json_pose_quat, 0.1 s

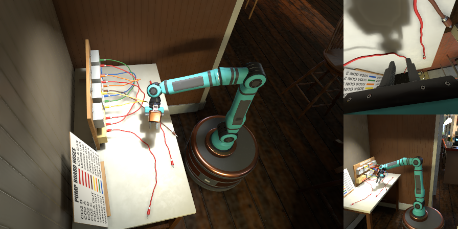R 656 -22 99, 16 62 -77, -97 24 -1, 27. Camera 907 649 1229, -28 -52 -81, -94 31 12
{"arm": {"position": [0.656, -0.022, 0.099], "rotation": [0.271, -0.580, 0.740, 0.204], "gripper": 0.027}}

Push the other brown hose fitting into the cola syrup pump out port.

{"arm": {"position": [0.621, -0.017, 0.090], "rotation": [0.227, -0.659, 0.683, 0.220]}}
